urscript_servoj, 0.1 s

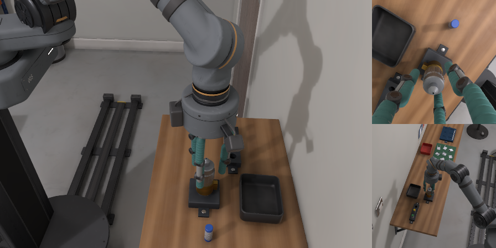R joints -19 53 50 75 -17 65 147, 584 -199 96, 0 1 -100, -32 -95 -1, 54. Torso joints 808. Camera 569 -668 637, -4 75 -66, 100 6 0
servoj([-0.3351, 0.9310, 0.8642, 1.3142, -0.2942, 1.1325, 2.5575])
rq_move(146)
set_torso([0.808])

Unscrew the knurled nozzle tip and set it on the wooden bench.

servoj([-0.3359, 0.9329, 0.8656, 1.3153, -0.2927, 1.1295, 2.5570])
rq_move(226)
